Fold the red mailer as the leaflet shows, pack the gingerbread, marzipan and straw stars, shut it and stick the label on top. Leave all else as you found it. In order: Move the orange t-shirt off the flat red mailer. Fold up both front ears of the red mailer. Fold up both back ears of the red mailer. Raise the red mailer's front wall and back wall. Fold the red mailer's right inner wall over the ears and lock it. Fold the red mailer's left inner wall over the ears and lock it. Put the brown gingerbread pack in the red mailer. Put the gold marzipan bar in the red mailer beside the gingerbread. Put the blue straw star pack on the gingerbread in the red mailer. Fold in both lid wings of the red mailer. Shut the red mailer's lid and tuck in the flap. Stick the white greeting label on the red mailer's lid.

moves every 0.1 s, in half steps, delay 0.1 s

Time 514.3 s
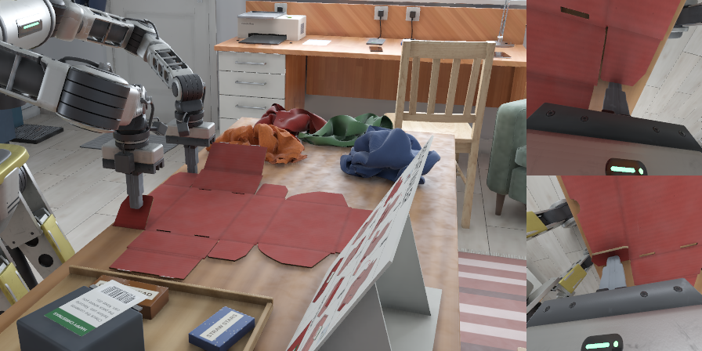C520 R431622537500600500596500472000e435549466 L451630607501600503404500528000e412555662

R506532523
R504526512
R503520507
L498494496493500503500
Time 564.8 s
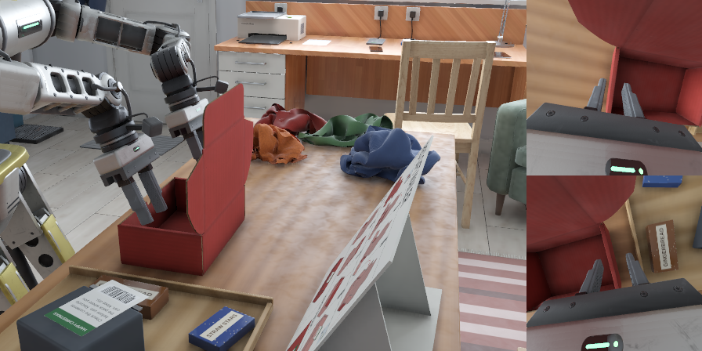C520 R450603486539591488470501405048e405533429 L468602547534593484464497407030e438554626

R477494408504502512500e393496459 L507476529493534510500e486482546
R477504408504502512500 L510484533491536511500
R479526419504502512500 L509486537492534512500
R484544437502502511500 L509490537492534512500
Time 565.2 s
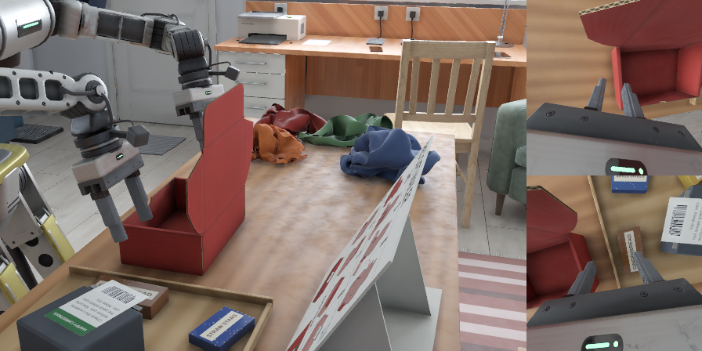C520 R445602468531595491469501405069e383532421 L469597554521594472443489419030e435550636

R491534463500502507500 L510490535493534510500
R496512488 L509490537493534510500
L508490539492534512500
R500500500500500500500 L508490539492534512500
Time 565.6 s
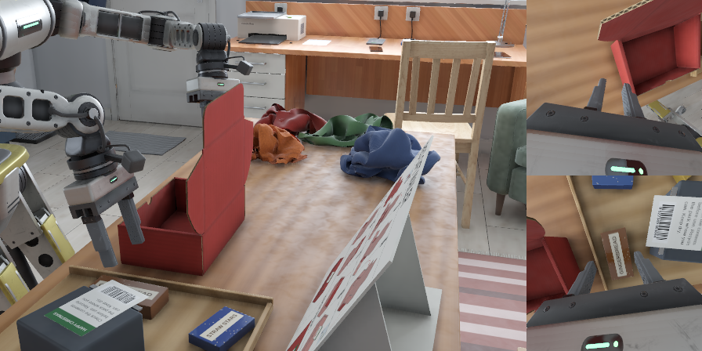C520 R443608461527596491468500405069e377534420 L471594562506593464426480436030e432549643

L509490537493534510500
L508490539493532510500
L511484555496524507500
L515480568498512503500
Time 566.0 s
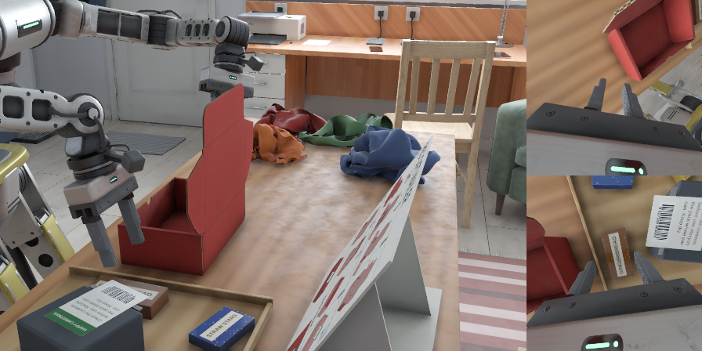C520 R443608461526596491468500405069e377534420 L473592570489591460415471457030e430549645

L511484548499504502500
hold
L502502501
R500502500
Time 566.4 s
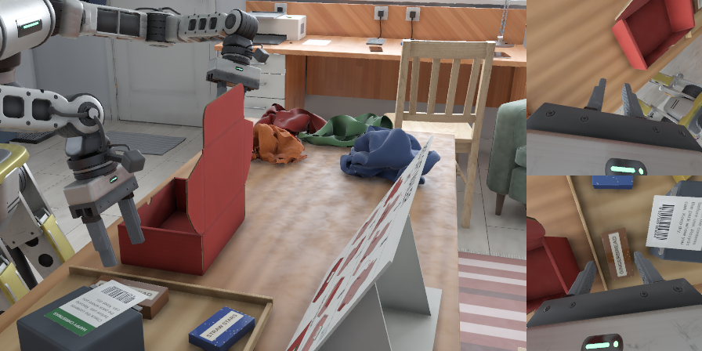C520 R443608461527596491468500405069e377534420 L475589578487590459414469460030e428548648

R500506500
R497534498501500503500
R494564498502500504500
R494572498
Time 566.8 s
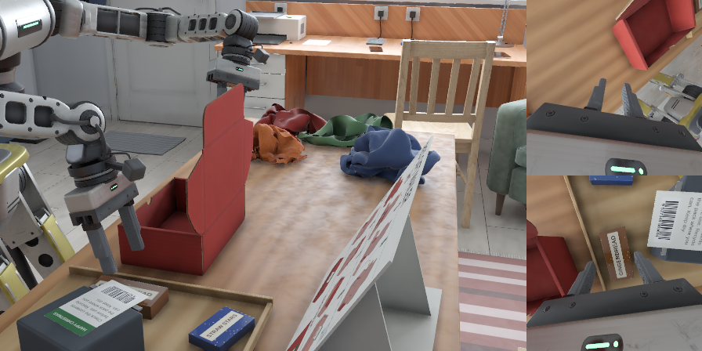C520 R443612461525596491468500405069e378534420 L475589579487590459414469460030e428548648

R494566498
R496554499500500500500
R498540499
R500520500 L500500500
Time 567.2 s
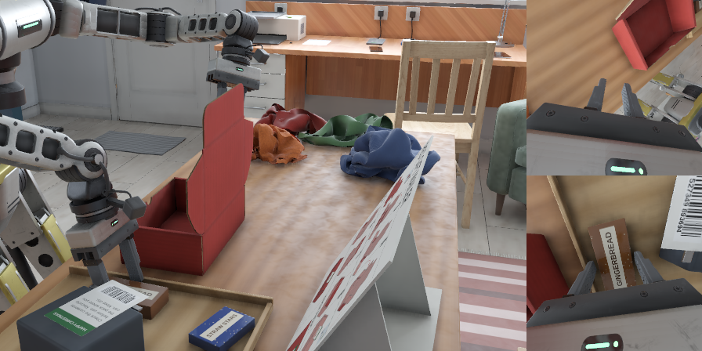C520 R442626460525597492468500405069e383536421 L475589578487590459414470460030e428548648

R500506500
hold
R500500500500500500460
R500500500500500500460 L500500500
R500500500500500500460
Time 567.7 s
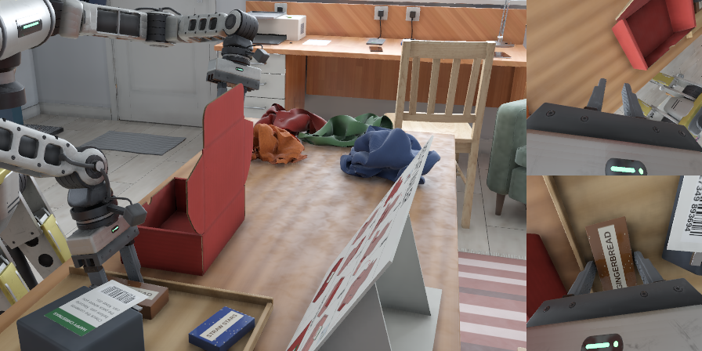C520 R442627460525597492468500405069e384537421 L475589578487590459414469460030e428548648

R500500500500500500490
R500500500500500500490
R500500500500500500490
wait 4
R500472500
R500444500
R500418500
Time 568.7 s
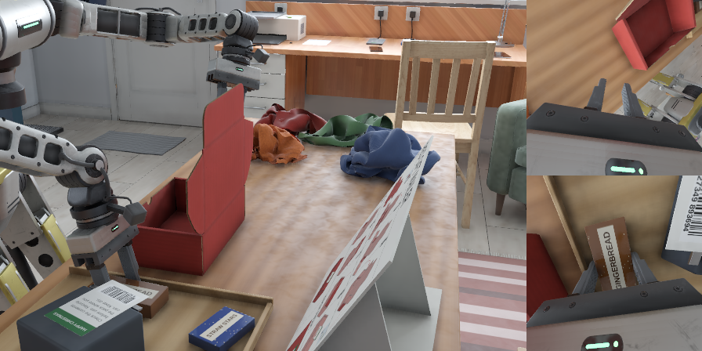C520 R442625460525597492468500405057e383537421 L475589578487590459414469460030e428548648

R502410508
R511420534
R520440561499498502500
R528466585499496502500
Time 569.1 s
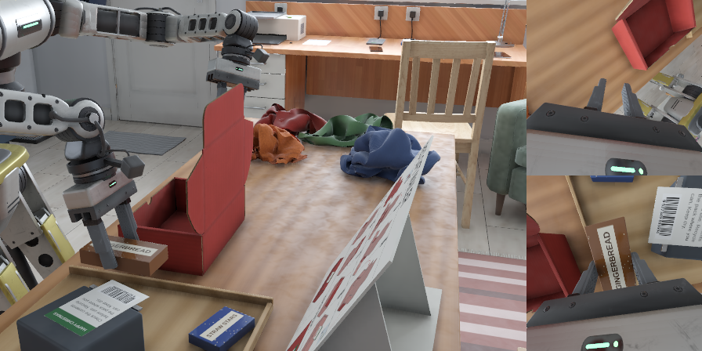C520 R442608463525597492468501405057e378534420 L475589578487590459414470460030e428548648

R532488597500496500500
R531500602e613490543
R531500602501498498500e610490555
R531498602500496500500
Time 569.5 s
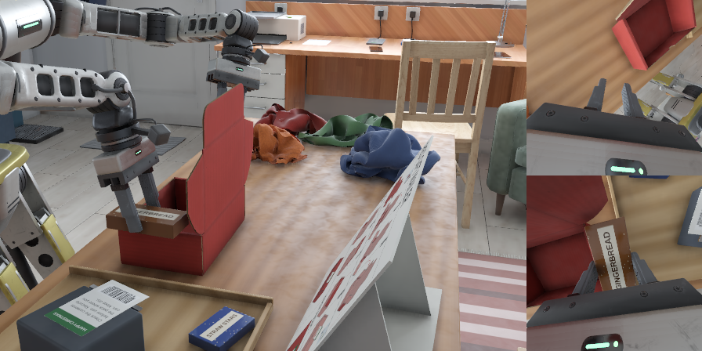C520 R449604483524597492470500405057e400532427 L475589578487591460414470460030e428547648

R531498602
R532500600501496498500
R532502600
R532504600e571502589
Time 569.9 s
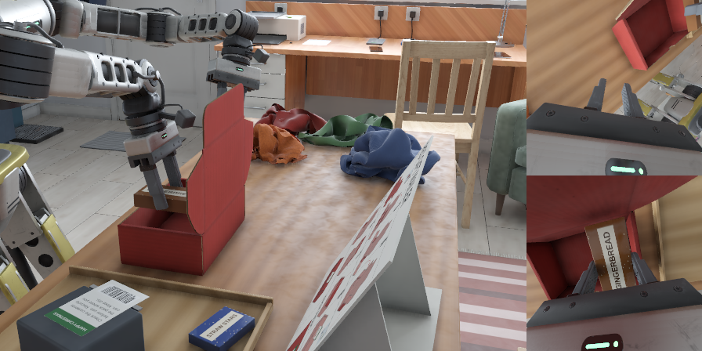C520 R455604505525597492472499404057e421532442 L475589578487591460414470460030e428548648

R528512595502498501500
R520542571
R513572542
R506582516
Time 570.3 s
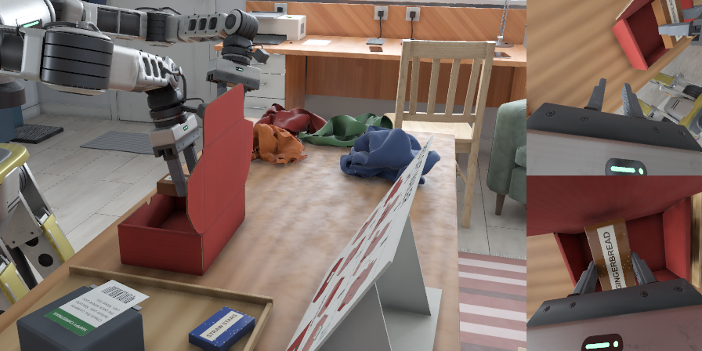C520 R461608524524597493473500404057e434535460 L475589579487590459414470460030e428547648

R501576503e503536514
R499560497
R499546497
R498532499
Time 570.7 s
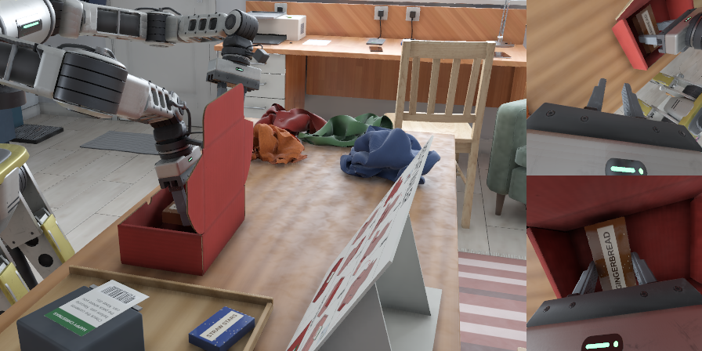C520 R462624526525597493473500404057e435544464 L475589578487591460414470460030e428548648

R500518500498500499510
R500508500
R500502500500500500500
hold
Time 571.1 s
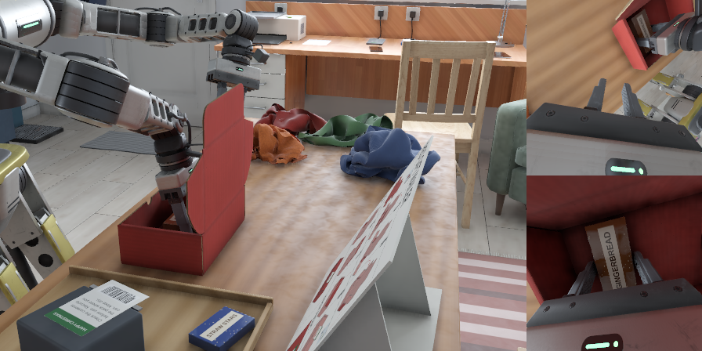C520 R462628526525597493473500404067e435547465 L475589578487590459414470460030e428548648

hold
hold
R501464498
R501428498
R500404500e499446483
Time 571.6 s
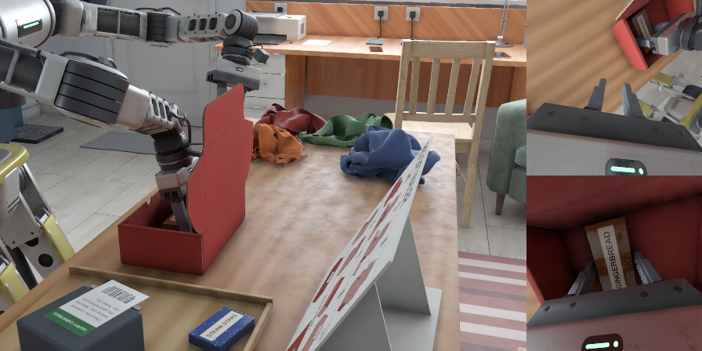C520 R462626526525597493473500404067e435545465 L475589578487590459414469460030e428548648

R497400493e495440478
R489412469e484446459
R480434439
R473466413501498503500
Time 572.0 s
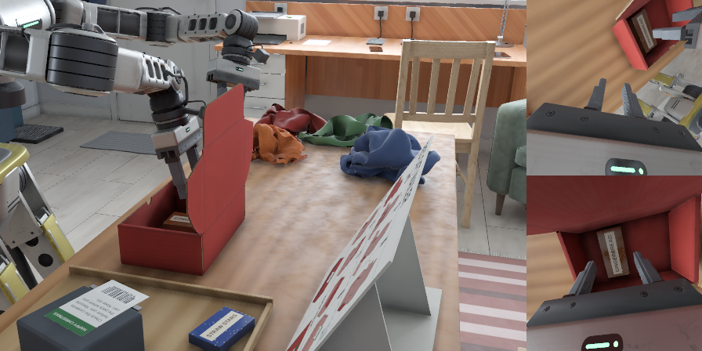C520 R461605524525597493473500404067e433534459 L475589579487590459414469460030e428548648

R469488401499494504497
R467500397500490507500
R467502397500488507500e411496417
R468502395500488507500e405494426 Le502492501
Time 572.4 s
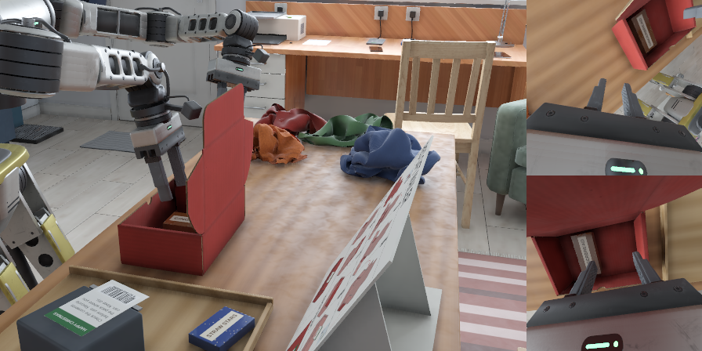C520 R455601504523597495478500403064e419531440 L475589578487590459414469460030e428548648

R470500396499488509497
R468500395499488509500
R471500395499488509500
R483500395499486509500
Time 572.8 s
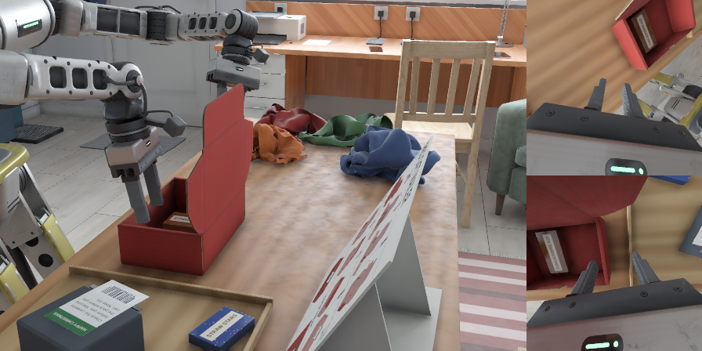C520 R448601481518598497487499401061e397531426 L475589578487590459414470460030e428547649

R500500395500486507497
R519500395500488507500
R532500397499488509500
R538502398499486509500
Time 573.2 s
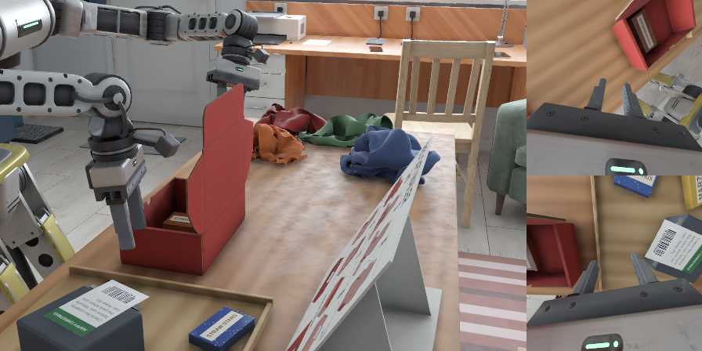C520 R448601458512599499496499400058e381533421 L475589578487590459414470460030e428547649

R540500399500486507500
R540500399500486507500
R540500399499488509500e533490508 Le500500500
R540500399499488509500
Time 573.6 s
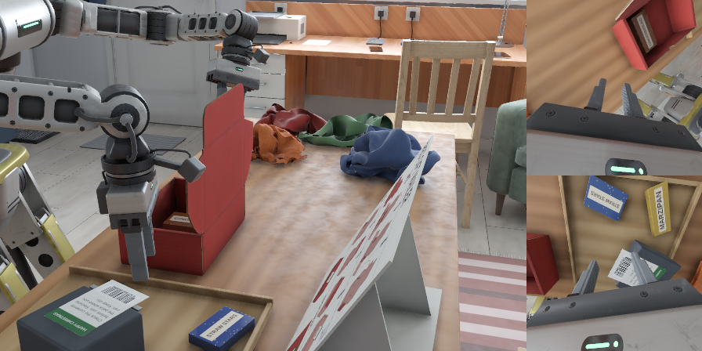C520 R456601437506600500506500400058e383533421 L475589578487590459414470460030e428547649

R540502399498488506500
R532526411499490504500
R527542429499492502500
R517534459
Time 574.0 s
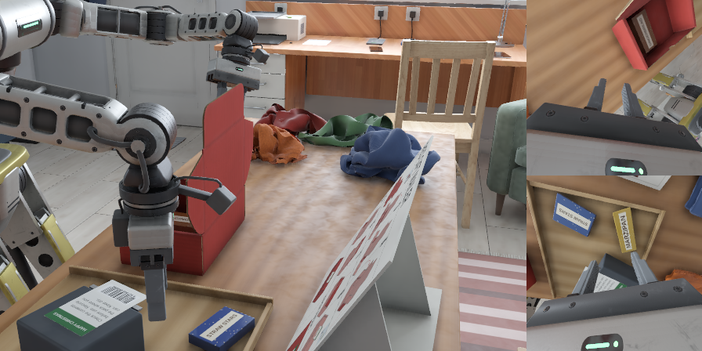C520 R464603416500600501514501401058e394532424 L475589578487591459414470460030e428547649

hold
hold
hold
R501536496
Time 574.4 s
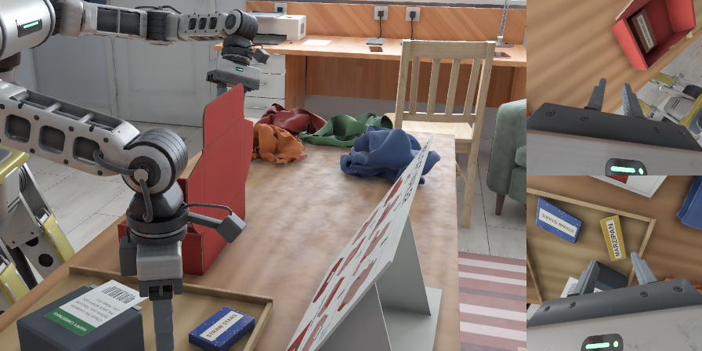C520 R466607411500600500516500401058e398534426 L475589578487590459414470460030e428547649

R502568494
R502580494
R502570497e525526514
R501558498e525518514
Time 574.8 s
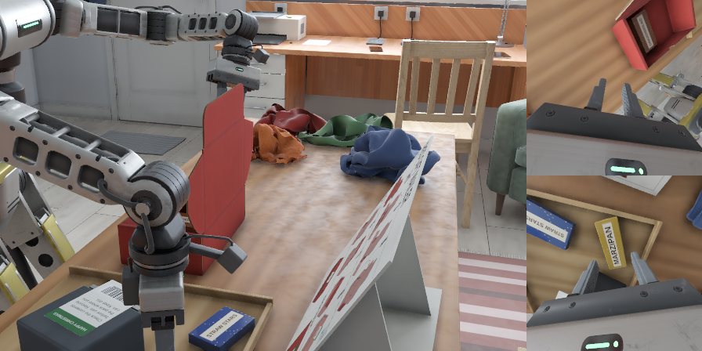C520 R466618410500600500516500401058e401538427 L475589578487590459414469460030e428547649

R501542498e515518510
R500522500e507510504
hold
R500500500
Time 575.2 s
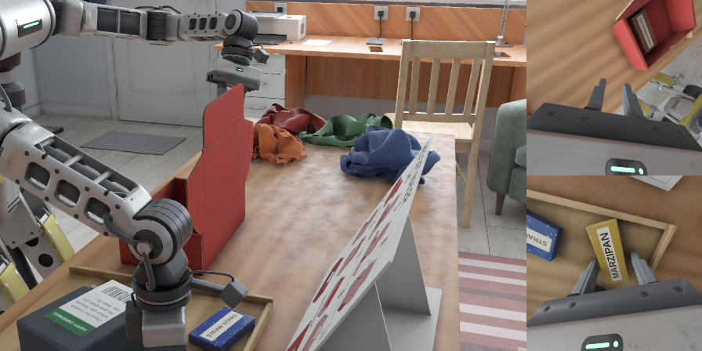C520 R466628410500600500516500401058e404542430 L475589578487590460414469460030e428547649

R498500499499500502460
R498500499499500502460
R500500500500500500460
R503500499501500498490
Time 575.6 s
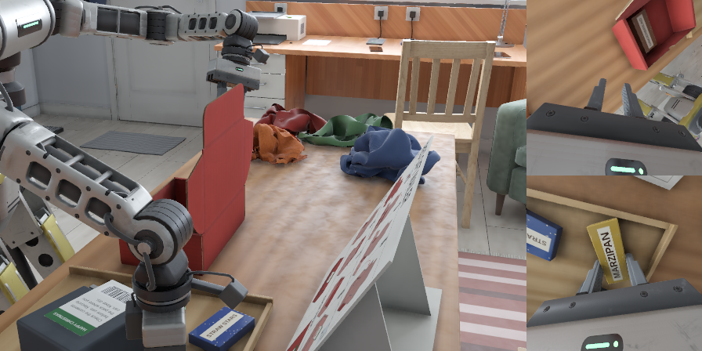C520 R466628410499600500516500401040e405542430 L475589578487590459414470460030e428547649

R503500499500500500490
R503500499500500500490
hold
hold
hold
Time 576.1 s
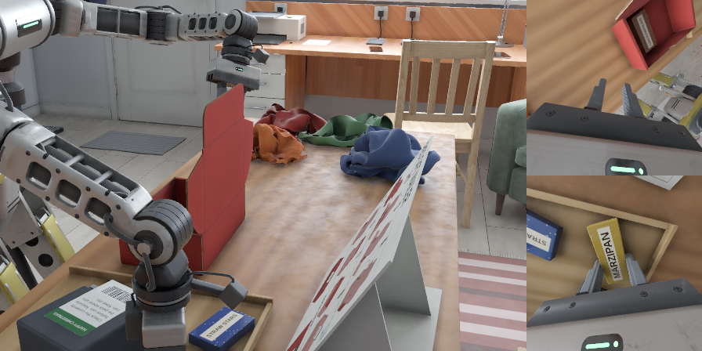C520 R466628410499600500517500401039e405542430 L475589578487590459414470460030e428547649

hold
R503472499
R502440501
R502414501
R496406507
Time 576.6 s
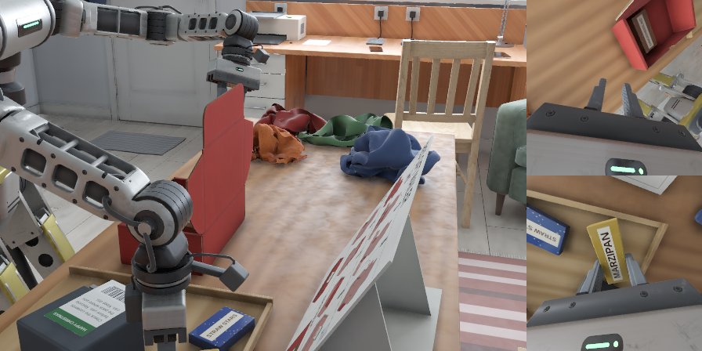C520 R467620410500600500516500401039e403539428 L475589578487590459414469460030e428547649

R482416531500504500500
R466438559500510500500
R456466579500514500500
R449488589502514501500
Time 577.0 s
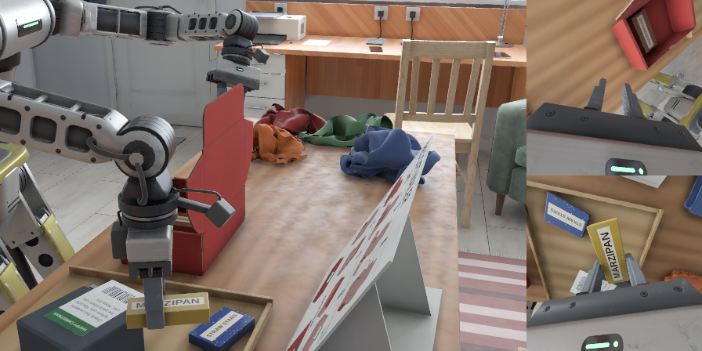C520 R462604418501600499512499401039e393533424 L475589578487590459414469460030e428547649

R446500594502516501500
R445502595502516501500
R446502596502516501500
R448502597502516501500
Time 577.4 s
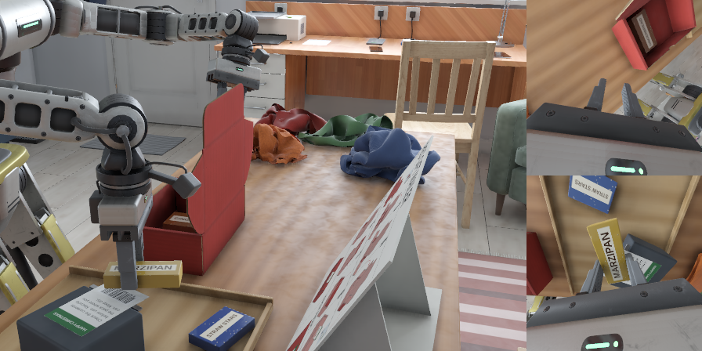C520 R450603438500600499500499400039e382533421 L475589578487590459414469460030e428547649

R456500600502516501500
R468500603502516501500e521492504 Le499500502
R491502604502516501500
R513500604502516501500
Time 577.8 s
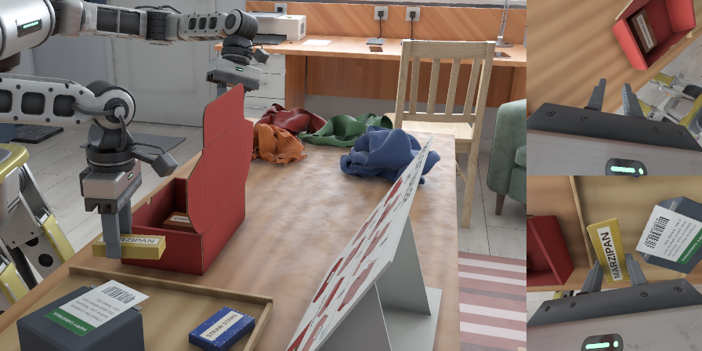C520 R442603459500600499488500401039e382533421 L475589578487590459414470460030e428547649

R524500606502516501500
R526500606500516500500
R526500606500514500500
R527500604500510500500e594490557
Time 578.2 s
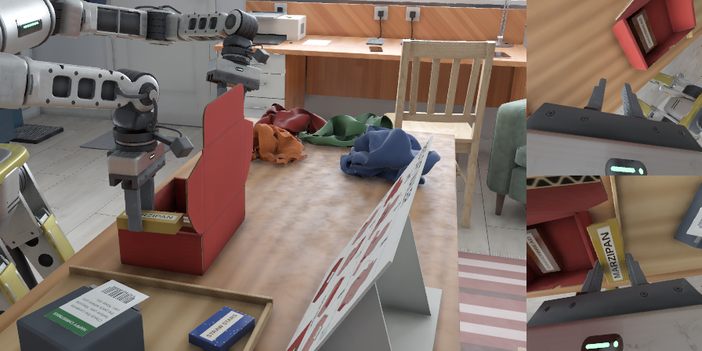C520 R447604482500600499477499403039e400531427 L475589578487591460414470460030e429547649

R527504604
R526514599
R519546573503500499500
R513574542
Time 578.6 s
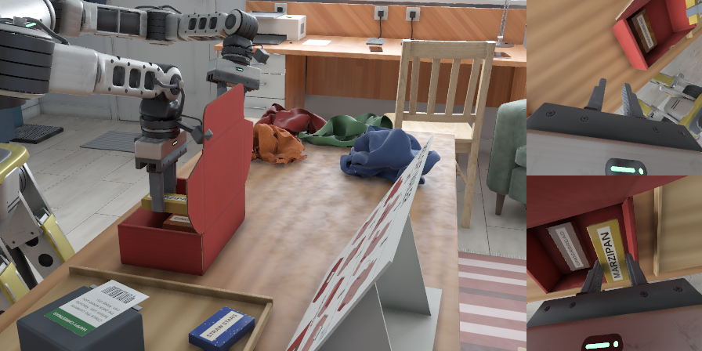C520 R452606503499600499474499404039e419531440 L475589579487591460414470460030e428546649

R503584517e519536522
R501576503
R501562498
R499548497
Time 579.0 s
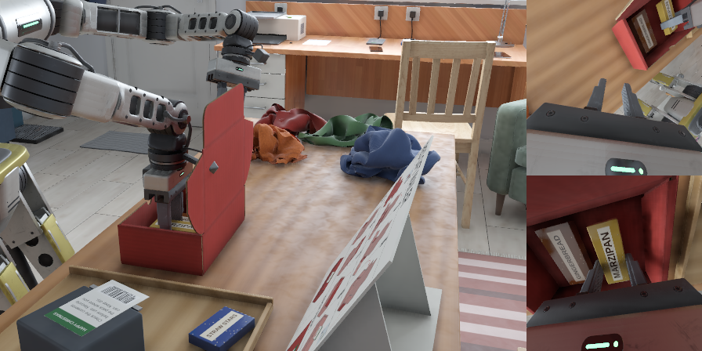C520 R453623507499600500474500404039e425538447 L475589578487590459414470460030e428546649

R500530500
R500518500500500500510
hold
hold
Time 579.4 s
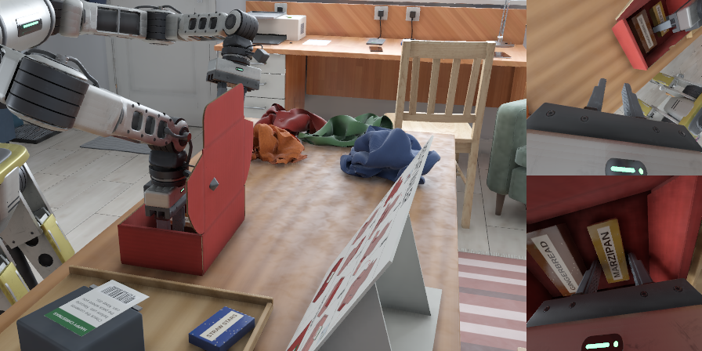C520 R453629507499600500474500404049e426543448 L475589578487590459414469460030e428546649

hold
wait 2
R500466500
R500432500
R500408500e490450482
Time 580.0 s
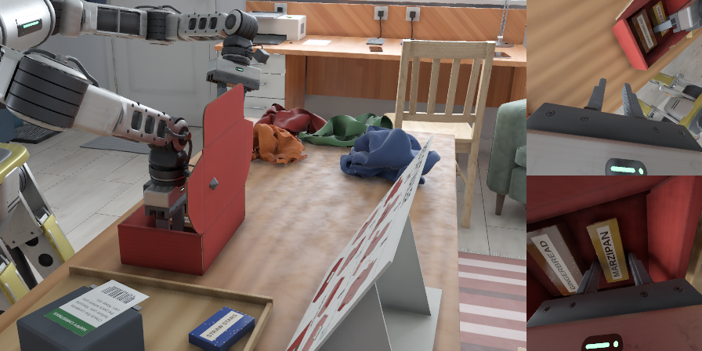C520 R453626507499600500474500404049e425541447 L475589578487590459414469460030e428546649

R498404496e489448483
R491410477
R481426452500502500512
R472456426500506500500
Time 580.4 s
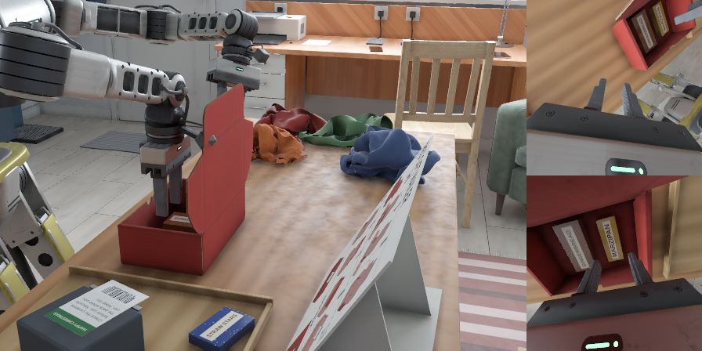C520 R453607505500600500474500404049e422531443 L475589579487590459414469460030e428546649

R464484409499510502511
R461500403499512502500
R461502403500512500511
R461502403500510500500
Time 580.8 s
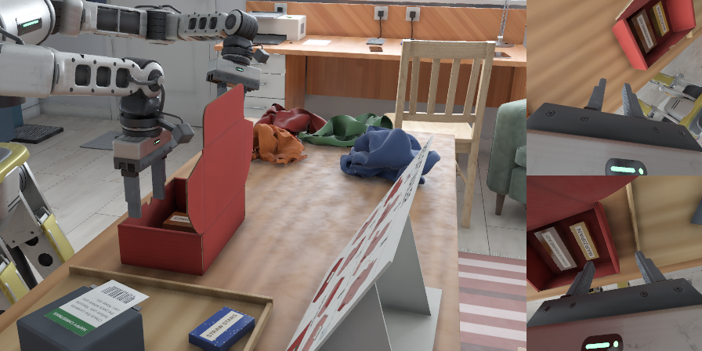C520 R446601487500600500467500405073e405530429 L475589578487590459414469460030e428546649

R467500402499510502511
R490500405499512502500
R522500412499512502508
R557502427500512500500
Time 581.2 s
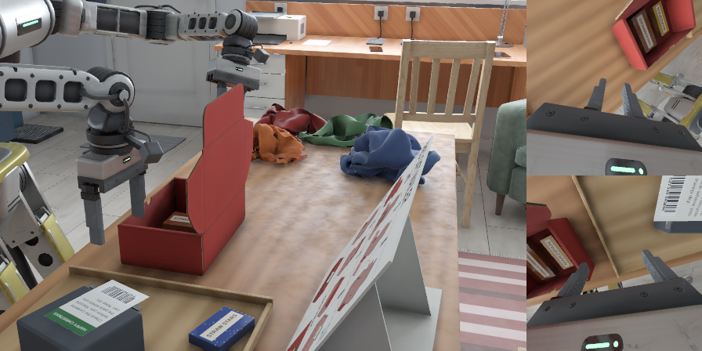C520 R440601466500600501460501408095e385532421 L475589578487590459414469460030e428546649

R582500444498512499500
R593500453498512499500e563488517 Le500502500
R595500454498512499500
R597498454498512499500
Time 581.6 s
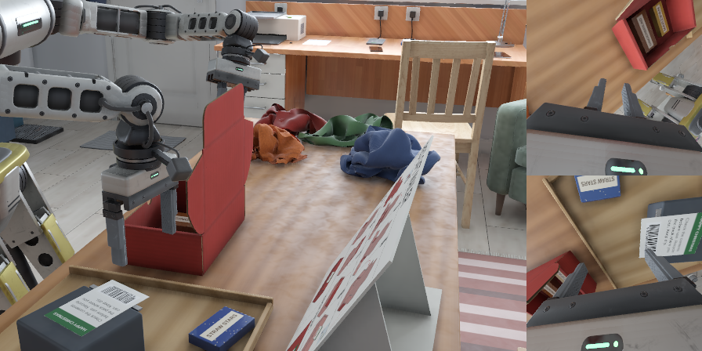C520 R455601453500600501452500412103e391531423 L475589578487591459414470460030e428546649

R593504456500510500500
R582524463500508500500
R565542471498506499500
R537534484
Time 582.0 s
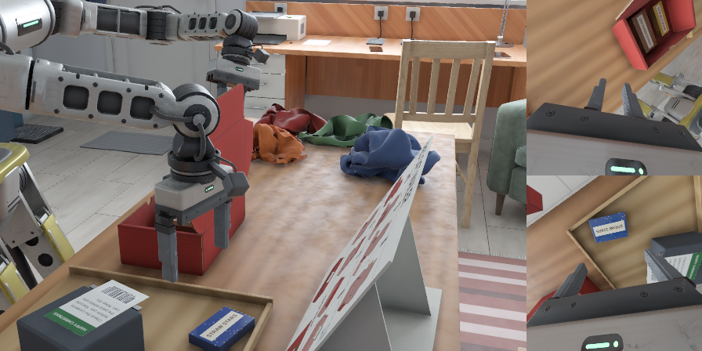C520 R474603443499600501445500416103e406532430 L475589578487591460414470460030e428546649

R513514494
hold
hold
R500536500e507506504
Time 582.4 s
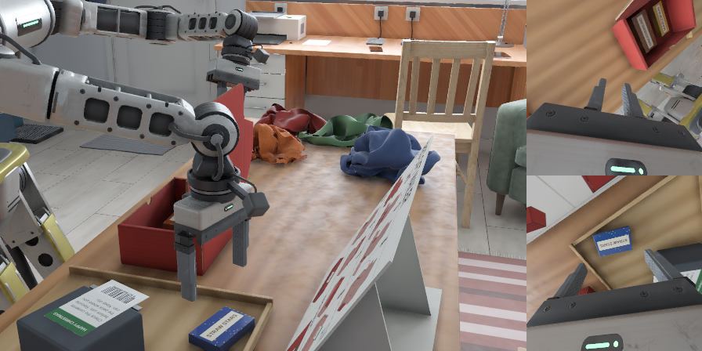C520 R479607441500600500444500417103e410534433 L475589578487591459414470460030e428546649

R500568500500502500500
R502578501
R503570499
R500558500
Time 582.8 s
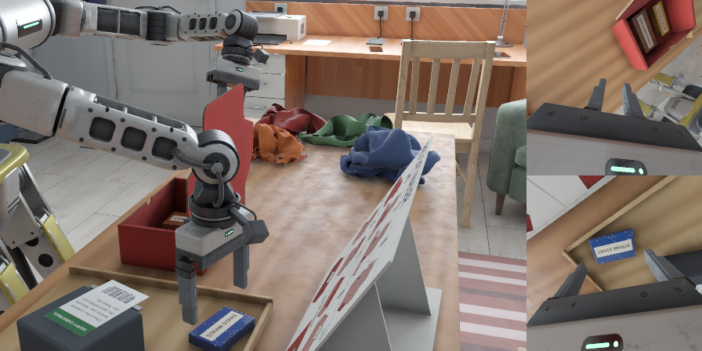C520 R479618441500600500444500417103e412537434 L475589578487590459414469460030e428547649

R500542500
R500522500
hold
hold
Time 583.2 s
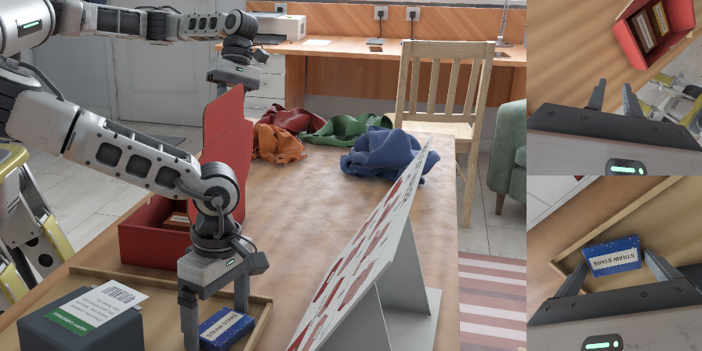C520 R479628441500600500444500417103e414542436 L475589578487590459414470460030e428547649

R500500500500500500460
R500500500500500500460
R500500500500500500460
R500500500500500500490
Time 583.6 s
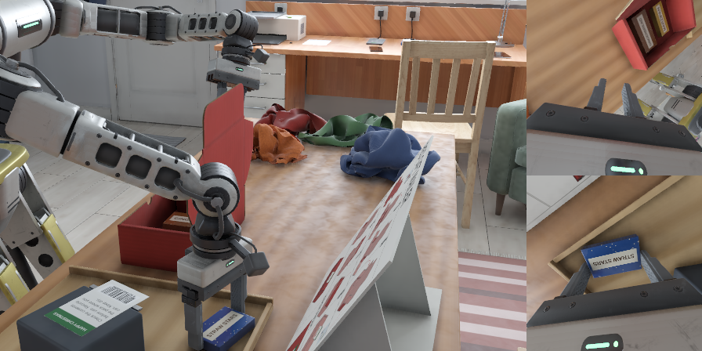C520 R479628441500600500444500417084e414542436 L475589578487590459414469460030e428547649

R500500500500500500490
R500500500500500500490
R500500500500500500490
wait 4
R500472500
R500442500
